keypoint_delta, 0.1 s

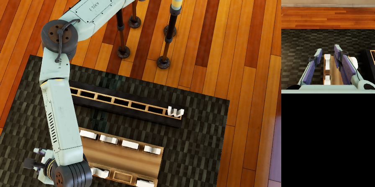R -311 834 -14, -63 76 15, 23 0 97, 36. Base. Camera 1745, 1 97 24, 100 -1 0

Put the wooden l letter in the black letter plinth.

R501500500499501500500501500 B500500500
